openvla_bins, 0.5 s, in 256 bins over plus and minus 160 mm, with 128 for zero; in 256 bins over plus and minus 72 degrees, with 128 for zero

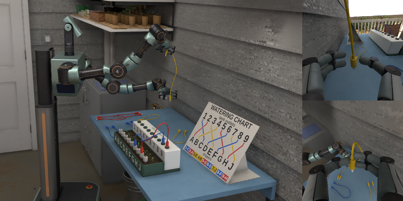R 101 -301 2321, 29 39 88, 92 13 -36, 6, tips 0 -13 129, 12 9 130, -12 11 130. L 131 -17 2455, 36 42 -83, -93 16 -32, 27, tips 0 23 130, 12 -22 131, -12 -22 131. Base. Camera 842, 2 -96 -28

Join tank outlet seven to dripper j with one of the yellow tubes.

128 128 128 128 128 128 0 128 128 128 128 128 128 128 128 128 127 127 129 124 128 127 35 128 124 128 128 132 128 128 132 128 128 128 128
